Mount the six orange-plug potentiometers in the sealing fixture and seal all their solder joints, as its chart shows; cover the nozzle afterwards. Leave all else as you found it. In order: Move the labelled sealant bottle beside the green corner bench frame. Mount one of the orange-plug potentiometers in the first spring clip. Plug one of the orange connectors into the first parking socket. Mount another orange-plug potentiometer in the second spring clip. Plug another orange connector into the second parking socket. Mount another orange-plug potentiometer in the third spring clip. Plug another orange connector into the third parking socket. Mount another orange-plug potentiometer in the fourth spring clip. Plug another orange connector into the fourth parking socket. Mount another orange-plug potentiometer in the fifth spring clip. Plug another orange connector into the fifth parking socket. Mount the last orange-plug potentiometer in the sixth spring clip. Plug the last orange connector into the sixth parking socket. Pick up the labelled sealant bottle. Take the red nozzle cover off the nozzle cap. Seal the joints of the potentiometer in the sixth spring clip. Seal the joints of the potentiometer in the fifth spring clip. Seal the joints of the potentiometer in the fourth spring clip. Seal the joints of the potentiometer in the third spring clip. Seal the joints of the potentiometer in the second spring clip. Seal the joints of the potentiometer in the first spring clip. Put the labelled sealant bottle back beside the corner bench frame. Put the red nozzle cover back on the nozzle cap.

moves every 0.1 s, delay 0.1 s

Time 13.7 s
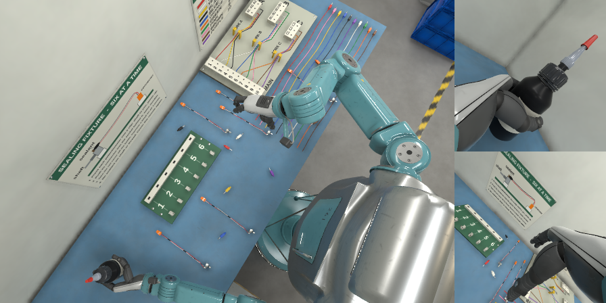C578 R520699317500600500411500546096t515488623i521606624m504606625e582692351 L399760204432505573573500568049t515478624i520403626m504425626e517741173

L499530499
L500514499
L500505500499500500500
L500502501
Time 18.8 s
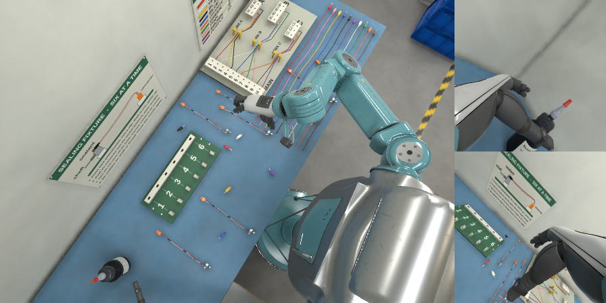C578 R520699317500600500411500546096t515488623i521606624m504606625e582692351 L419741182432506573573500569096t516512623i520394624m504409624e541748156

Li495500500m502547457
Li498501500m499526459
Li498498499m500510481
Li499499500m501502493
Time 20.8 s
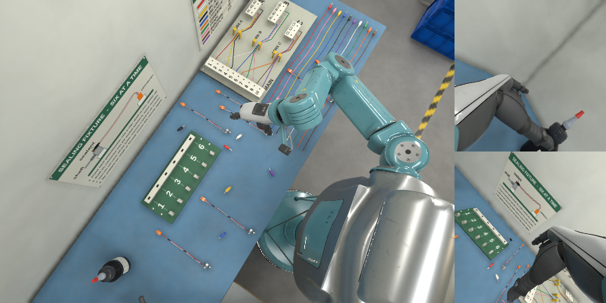C578 R516699308500600500407500536072t515488623i515606624m506543574e574692348 L430742162424506565565500576072t516512623i516394624m506456574e554748150

B484493549
B489496535
B495498516
hold
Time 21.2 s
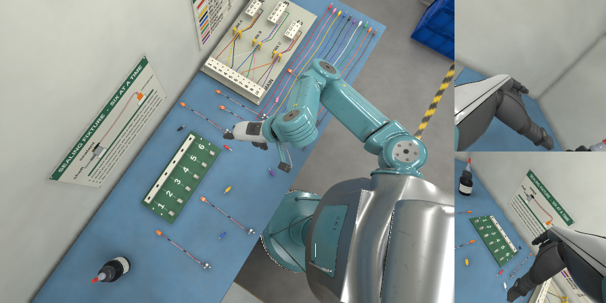C578 R513698298500600500403500526072t515488623i515606624m506543574e566692344 L444741144418506556557500582073t516512623i516394624m506456574e568748145

hold
hold
hold
hold
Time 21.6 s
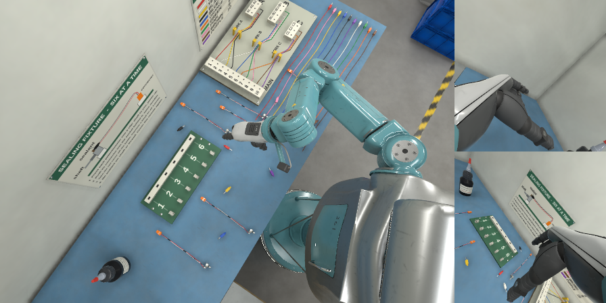C578 R513698299500600500404500526072t515488623i515606624m506543574e566692345 L443741145418506557557500582073t516512623i516394624m506456574e567748145

hold
L503502504497503499500t499493502i499502501
L506504508493506499500t499487502i499507502
L510507512489509498500t500485501i500511501
L513508516487511498500t500489500i500513501
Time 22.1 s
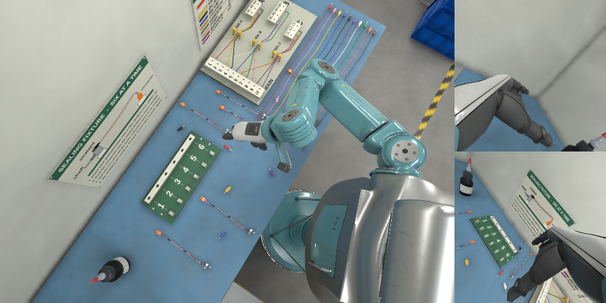C578 R513699299500600500404500526072t515488623i515606624m506543574e566692345 L445743147421511560561505579061t515503625i515399625m506456574e570746139

L514509517485513498500t500492499i500511500
L514510518485514497500t500489500i500511500
L514510518485514497500t500487500i500511500
L514509518485513497500t500488500i500511500
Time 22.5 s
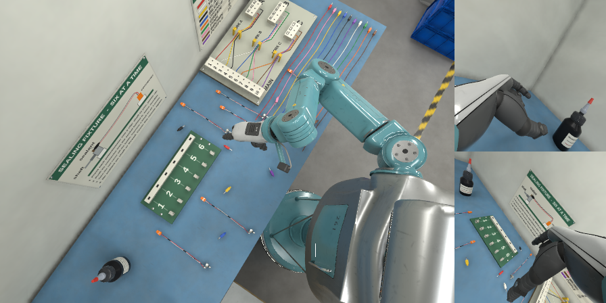C578 R513699299500600500404500526072t515488623i515606624m506543574e566692345 L451748155434528570575517564039t515489625i515415626m506456574e572738125

L513508519485513497500t500491500i500512500
L513508519485513497500t500501500i500502500
L514508519485513497500t500494499i501508499m500500498
L514507519485514497500t500498500i500504500m500501500
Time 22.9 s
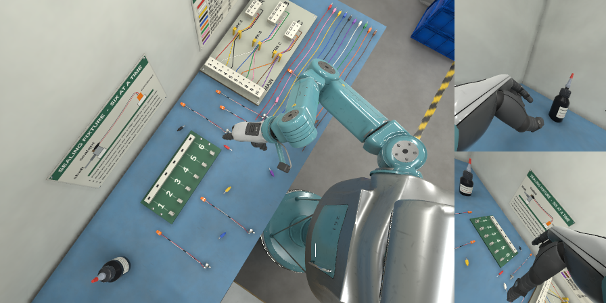C578 R513699299500600500404500526072t515488623i515606624m506543574e566692345 L457752163449546572586526544026t515481625i515425626m506456574e571730116

L514506519485514497500t500496500i500504500
L513506519485513498500t500496499i500505499
L513506520485513498500t501487497i501513497m500500497
L513506520484513497500t500499500i500502500m500499500
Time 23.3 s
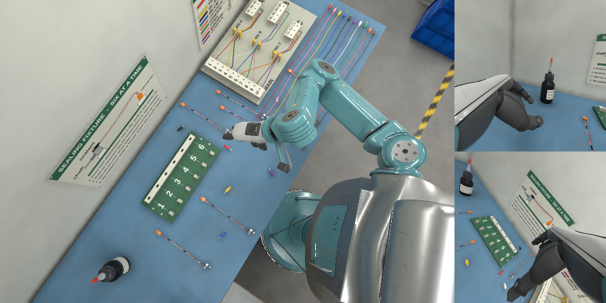C578 R513699299500600500404500526072t515488623i515606624m506543574e566692344 L463755171464563569593530521016t515475624i516432625m506457574e565720109

L514506521485514497500t499503501i499495501
L514506521485514497500
L514506520485513497500
L514506520485513497500
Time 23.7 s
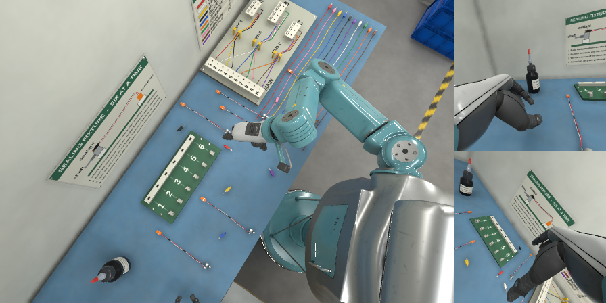C578 R513699299500600500404500526072t515488623i515606624m506543574e566692344 L470759180480579558596527496017t515475624i515431625m506456574e556711106

L514507520485513497500t500501500
L514508520485513497500
L514511521485513497500
L514513522485514497500
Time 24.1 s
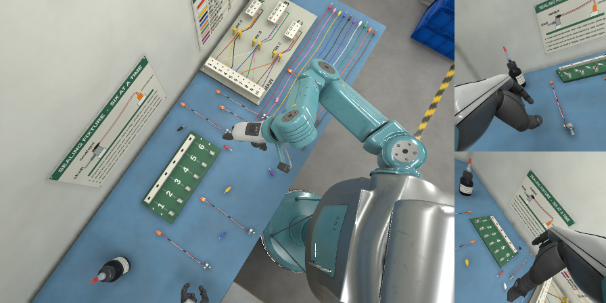C578 R513699299500600500404500526072t515488623i515606624m506543574e566692344 L476763187493591542594520473018t515476624i515430625m506456574e549709108

L514515522485514497500
L514516521485513497500
L513516519486511498500
L511514517488510498500
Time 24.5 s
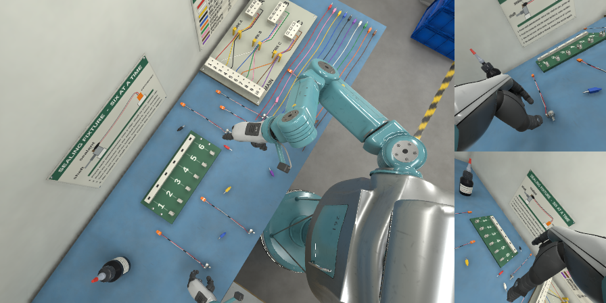C578 R513699299500600500404500526072t515488623i515606624m506543574e566692344 L481769195502597524589509455018t515476624i515430625m506456574e543713113

L508510512492507499500
L505506508495504499500
L503503503
L501501501500501500500
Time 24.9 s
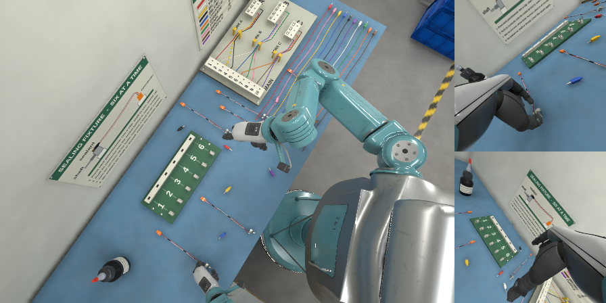C578 R513699299500600500404500526072t515488623i515606624m506543574e566692344 L485773200507599510583500444018t515476624i515430625m506456574e539717119

hold
L499500500500500500500
hold
hold
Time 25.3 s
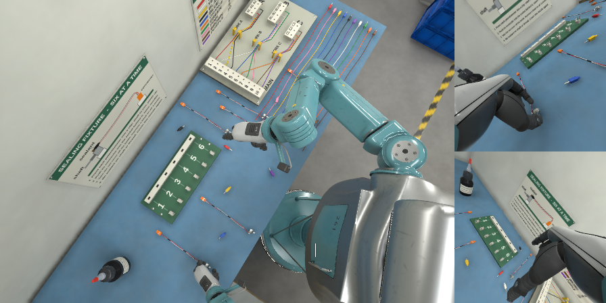C578 R513699299500600500404500526072t515488623i515606624m506543574e566692344 L485773200506599510583500444018t515476624i515430625m506456574e539717119

hold
L499506499
L497513498501499501500
L497516499
